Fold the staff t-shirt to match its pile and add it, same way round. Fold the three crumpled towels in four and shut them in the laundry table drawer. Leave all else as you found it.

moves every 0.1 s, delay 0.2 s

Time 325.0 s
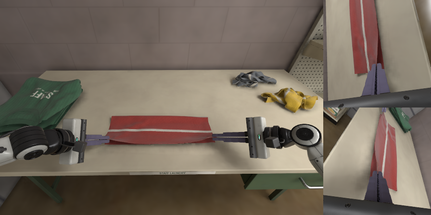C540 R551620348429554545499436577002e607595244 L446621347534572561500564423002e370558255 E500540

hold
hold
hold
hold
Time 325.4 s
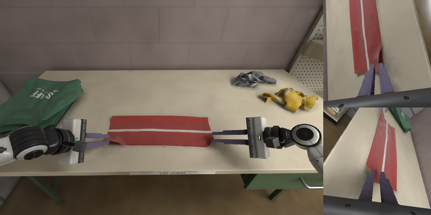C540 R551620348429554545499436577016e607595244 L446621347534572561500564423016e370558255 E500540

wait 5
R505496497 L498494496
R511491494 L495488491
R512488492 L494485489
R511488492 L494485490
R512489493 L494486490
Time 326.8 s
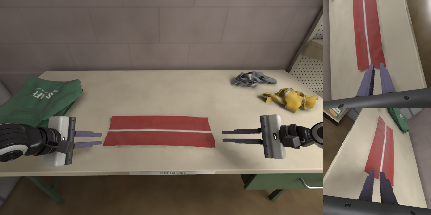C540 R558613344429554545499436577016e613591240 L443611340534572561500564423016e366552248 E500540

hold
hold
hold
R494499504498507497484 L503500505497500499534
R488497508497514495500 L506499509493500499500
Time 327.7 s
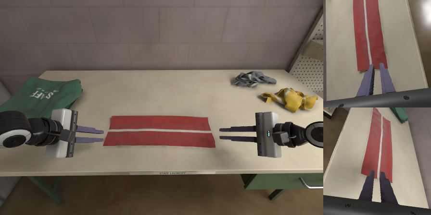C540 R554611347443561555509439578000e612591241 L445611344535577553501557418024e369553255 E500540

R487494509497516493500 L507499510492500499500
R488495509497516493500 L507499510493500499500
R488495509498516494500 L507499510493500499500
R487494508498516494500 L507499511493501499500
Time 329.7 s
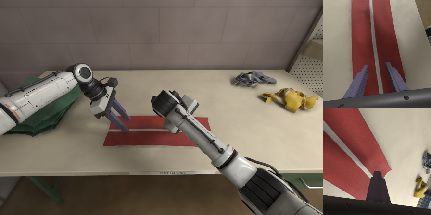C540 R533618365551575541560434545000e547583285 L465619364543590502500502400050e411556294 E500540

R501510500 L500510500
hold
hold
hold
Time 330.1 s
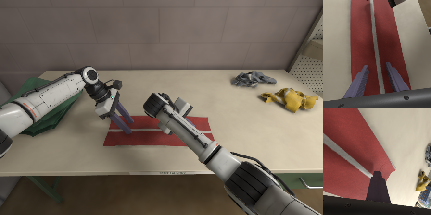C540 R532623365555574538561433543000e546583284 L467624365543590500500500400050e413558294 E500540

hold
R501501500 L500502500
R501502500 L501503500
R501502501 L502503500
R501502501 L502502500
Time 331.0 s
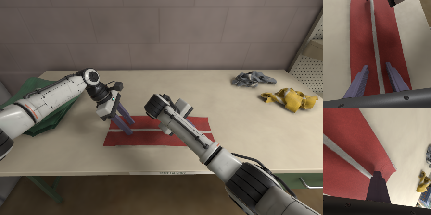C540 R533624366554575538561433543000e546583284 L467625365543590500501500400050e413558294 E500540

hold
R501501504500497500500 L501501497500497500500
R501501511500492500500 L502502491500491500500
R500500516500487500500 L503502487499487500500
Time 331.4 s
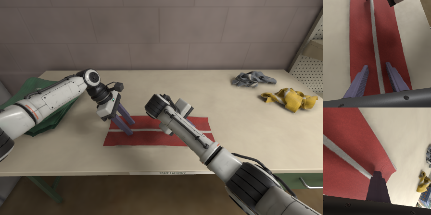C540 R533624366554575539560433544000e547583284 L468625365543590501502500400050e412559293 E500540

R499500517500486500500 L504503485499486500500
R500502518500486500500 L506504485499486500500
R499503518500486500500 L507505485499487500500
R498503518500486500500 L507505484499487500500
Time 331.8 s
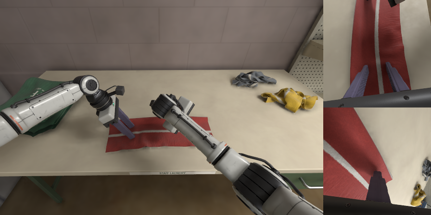C540 R533624374545575549550433555000e552584284 L469626359542590510523500403050e402561288 E500540

R497503518500486500500 L507505484499486500500
R497503518500486501500 L508506485499486500500
R496504518500486501500 L509506485499486500500
R495504517500486500500 L510506485499486500500
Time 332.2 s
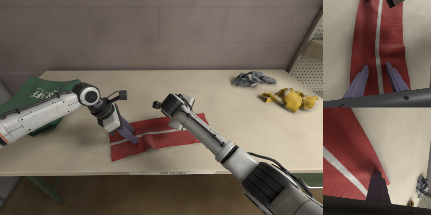C540 R532625382533575558537433565000e557584285 L472626353539590519542501409050e397562284 E500540

R493502514500486500500 L510506486499486501500
R494501509500490501500 L508506489499490501500
R497501504500495501500 L504506494
L501506497498499500500
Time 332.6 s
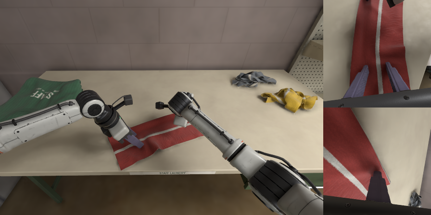C540 R530625388522574563524433570000e560583286 L476626348535590526559501419050e395563283 E500540

hold
hold
R496502505500496499500 L503506495499497500500
R492502510501492499500 L506506492499494500500
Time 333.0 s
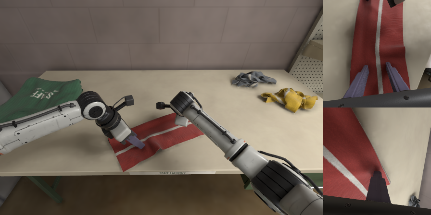C540 R529625388521574564524433571000e561583285 L476626348535590526560500420050e395563283 E500540

R490502512501490500500 L507506492499494501500
R491502512501490500500 L507506492499494501500
R490502511501490500500 L508506492499493500500
R490502510500490500500 L508506491499493500500
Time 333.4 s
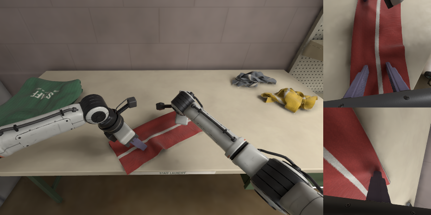C540 R526625392513573567513432572000e561582286 L479626345532590529567501426050e396564283 E500540

R490502510500489500500 L507506491499494501500
R489502510501489500500 L508506492499494501500
R488502509501490500500 L508506492499493500500
R488502508501490500500 L508506492499493500500
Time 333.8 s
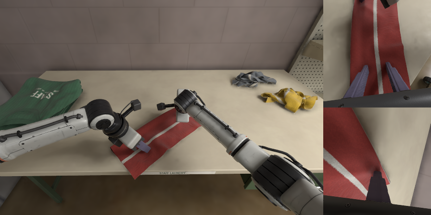C540 R521625396502572569502431572000e561581287 L482626342529590533574501433050e397565284 E500540

R488502507501489501500 L510506491499492501500
R488502506501489501500 L512506491498490501500
R488502506501490500500 L513506492498489500500
R487502505501490500500 L513506492499488500500
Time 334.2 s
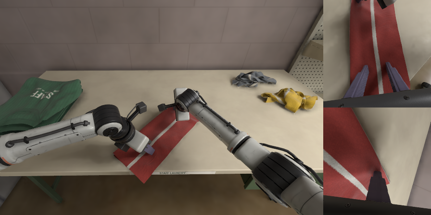C540 R517625399492571570492430571000e561580288 L486626340525590535581500441050e400567284 E500540

R487502504501490500500 L514506492499488501500
R487502503500490500500 L515506493499488501500
R487502503500489501500 L515506494499488500500
R486502502501489501500 L514506494499488500500
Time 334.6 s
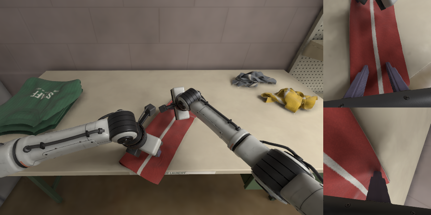C540 R510625401481570569480429567000e560577290 L492626337517590540591500459050e408570288 E500540

R487502501501490500500 L515506495499488501500e524504507
R487502501500490500500 L516506496499488501500
R487502500500489501500 L516506496499488500500
R487502499501490501500 L515506496499488500500
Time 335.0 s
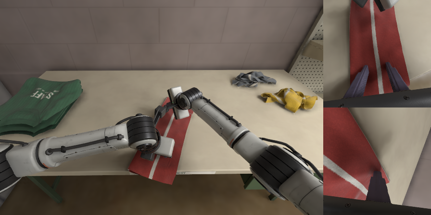C540 R505625402470569566470428562000e559576291 L498626335510590542597500476050e418572290 E500540

R487502499501490501500 L516506497499488500500
R487502498500490501500 L516506498499488501500
R488502497500490501500 L516506499499488501500
R489502496501490500500 L515506499499489500500
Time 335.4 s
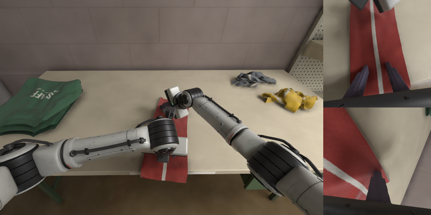C540 R499625401459568561462426556000e557574292 L505626334502590543600500494050e430574292 E500540

R493502498500494500500 L509506499499493500500
hold
R499502500 L501506500
hold
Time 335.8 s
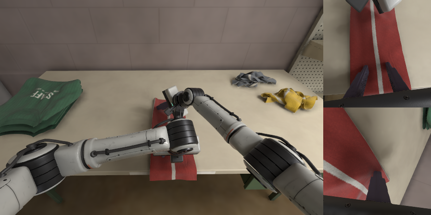C540 R496625400453567558458426552000e556573292 L509626334498590543600500505050e437575292 E500540

hold
R503485498500500500540 L498489498499500500505
R506471495500500500540 L495475496500501501500
R510475489499501502540 L491476499503507502500
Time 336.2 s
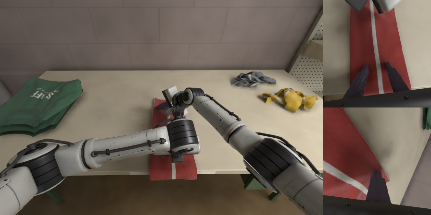C540 R496623399453567558458426552000e558573292 L508624333498591542600500505050e436574292 E500540

R512489482499501503540 L487489502504513503500e477490503
R514497480499502504540 L484496505505516504500
R514497481499502504521 L484498505506516504500
R513497480499502504500 L485497504506516504500
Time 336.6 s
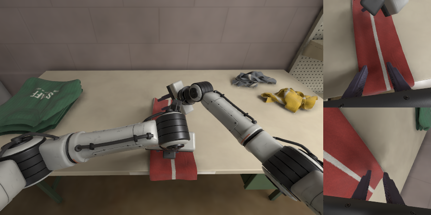C540 R501616393452566558462425553052e570578288 L503617333502588548599504488055e428570293 E500540

R513498480499502504500 L485497504506516504500
R514498480498501504500 L485497505506516503500
R514497481498501504500 L485497504505516503500
R513497481499502504500 L485496504506516504500
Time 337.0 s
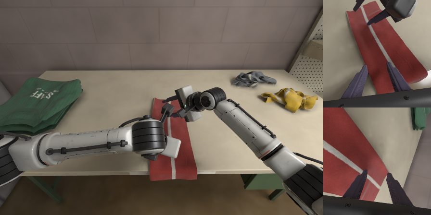C540 R507614384450564558468424556055e580584281 L496616335510583555593512465055e415567291 E500540

R513498480499502504500 L485496504506516504500
R514497481499502504500 L485497504506516504500
R514497481498502504500 L485497503506516503500
R514498480498502504500 L485497503505516503500e472486487
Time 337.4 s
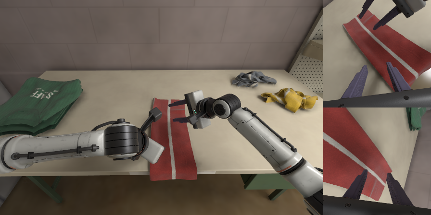C540 R513613375448561559474423558055e589588274 L490614337519579558580521445055e402564287 E500540

R513497480499502504500 L485497503505515504500
R513497481499501504500 L486497503506515504500
R513497481499501504500 L485497503506516503500
R513498481499502504500 L485497503506516503500
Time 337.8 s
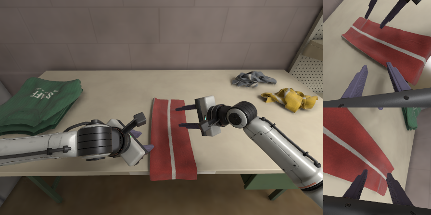C540 R519611366446559560481422560055e597590266 L483613338529575559564531429055e390559281 E500540

R514497481499502504500 L485497503506516504500
R514497480499502503500 L486497502506516504500
R514497481499502503500 L485497502505516504500
R513497481498502504500 L485497502505516504500
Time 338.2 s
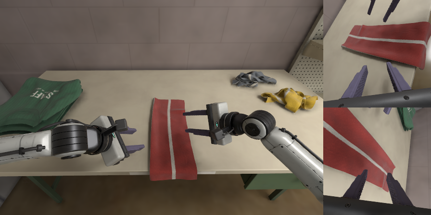C540 R526610357445557561487422562055e604590257 L477611340540571557543541419055e380554273 E500540

R514497481498502504500 L485498502506516503500
R514497481499502504500 L485498502506517503500
R513497480499502504500 L485497502506517504500
R514498480499502504500 L485496502506516504500
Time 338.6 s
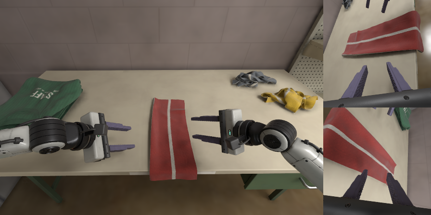C540 R532609349443555562494423563055e612589247 L470610341550569552520550415055e374548266 E500540

R514498482499502504500 L486497502506515504500
R508498489 L492498501504509502500e497492496
L498500500
hold
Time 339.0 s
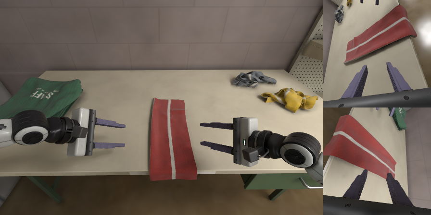C540 R537608341442553562500423564055e618585239 L465609341557567547500557418055e371543262 E500540

hold
B499500500
B491500500
B476500500
B462500500
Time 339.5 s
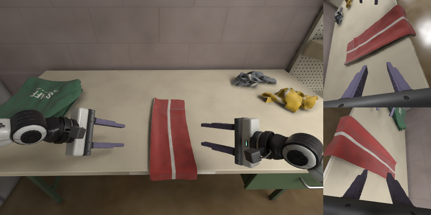C540 R537608341442553562500424565055e618585238 L464609341557567547500557418055e371543261 E500540

B457500500
B463500499
B477500499
hold
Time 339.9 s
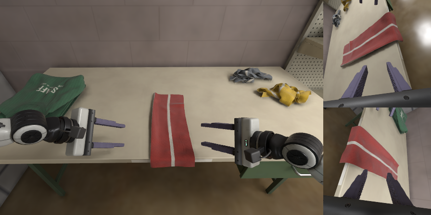C540 R537607342442553562500423564055e618586237 L464609342557567547500557418055e371543261 E500540

hold
hold
hold
hold
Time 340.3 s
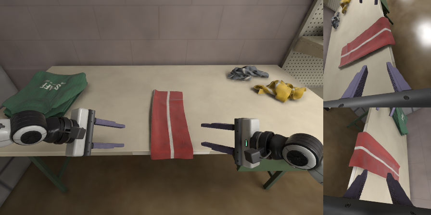C540 R537608341442553562500424564055e618585238 L464609341557567547500557418055e371543262 E500540

hold
R499503494504500500500 L505504495506500500500
R498506488508500500500 L511506488513500500500
R498507485510500500500 L514505484516500500500e496529484
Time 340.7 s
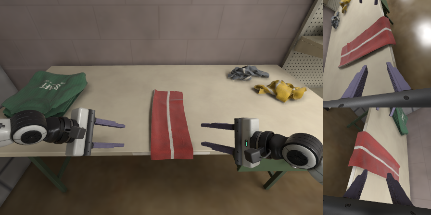C540 R537608341442553562500424564055e618585239 L464609341557567547500557418055e371543262 E500540

R498506486510500500500 L514505485516500500500
R498506486510500500500 L512505487516500500500
R497507485510500500500 L513504487517500500500
R497507485510500501500 L514505485517500500500
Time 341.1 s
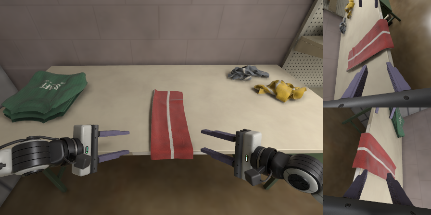C540 R536610336442544569499416554055e619587229 L470611335557556560500573431055e370554257 E500540

R498506485510500501500 L514505485517500500500
R498506485510500500500 L513504485517500500500
R498507486510500500500 L513505485517500500500
R496513492512500500500 L513511491517500501500
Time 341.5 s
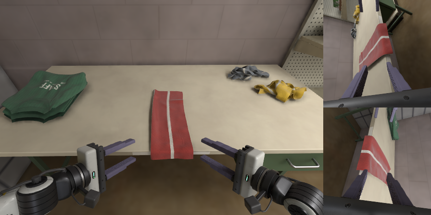C540 R535613328442531575500408538055e617589215 L476614328557537573500589454055e373572246 E500540

R494520497514500500500 L513519497517500501500e521537481
R493523500515500500500 L513522500517500500500e525537482
R492523500515500500500 L513523500517500500500e526534485
R492522500515500501500 L513523499517500501500e526528494
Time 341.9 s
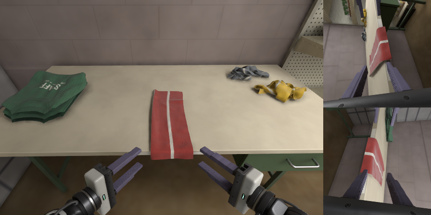C540 R533620325442516580500402519055e612593210 L482620325557518580500598478055e381588237 E500540

R493521499514500501500 L513520499516500501500e525521503
R495513499509500500500 L510512498510500500500
L504503499504500500500
hold
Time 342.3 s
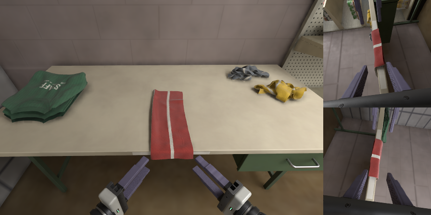C540 R529630325442498581500400498055e605599213 L488630324556499583500600502055e391597236 E500540

R501500500 L500500500
hold
hold
R497501504503505501489 L503501504503495499489
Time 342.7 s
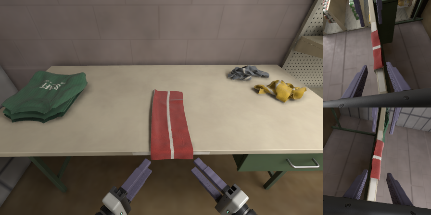C540 R529630325442497581500400497055e605599213 L488630324556497583500600503055e391598237 E500540

R494502508506511501500 L507502508506490499500
R493503509507513501500 L509502510507487499500
R494503509507513502500 L508502509507487499500
R495503509507513502500 L508503509507487499500
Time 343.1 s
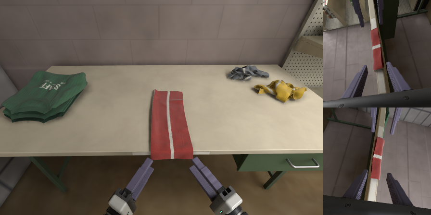C540 R527631327453490588500401489047e593606209 L491630327546490588501599511044e400604235 E500540

R495502509506512501500 L507503509506488499500
R496501510503508501500 L505501509503493499500
R499499511 L501500511
R500499512e501502511 L500499512
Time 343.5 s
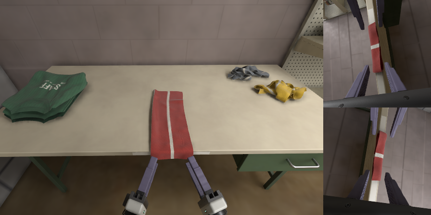C540 R525632332468482593500402481044e576612207 L494631331531482593500598519044e414610235 E500540

R500500511 L500499511
R500500506 L500500507
R500500502500500500500
hold
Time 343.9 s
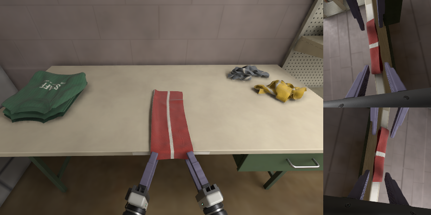C540 R525631336469482593500402481044e576612211 L493631336531482593500598519044e415610238 E500540

hold
R500495499 L500496499500499500500
R499491499 L500492499
R500490499 L500490499
R500491499 L499490500
